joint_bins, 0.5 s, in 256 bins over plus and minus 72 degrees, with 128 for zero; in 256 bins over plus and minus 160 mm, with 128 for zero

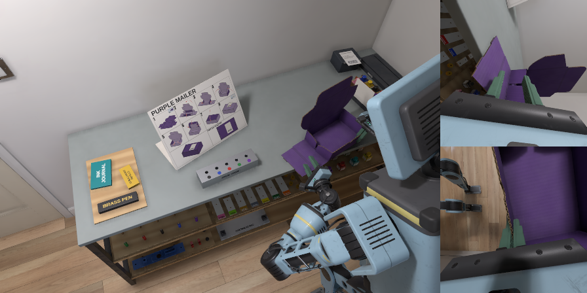R joints 90 45 -64 102 82 -82 -52, 509 -178 39, -1 33 -94, 98 21 6, 3. L joints 44 35 -60 130 -40 -64 136, 475 105 57, 96 -18 -20, 11 -41 91, 38. Torso joints 355. Base. Camera -79 693 1184, 56 -19 -81, -37 -93 -4

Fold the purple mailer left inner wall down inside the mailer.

128 128 128 128 128 128 128 1 108 111 123 106 73 113 167 102 128 128 128 128
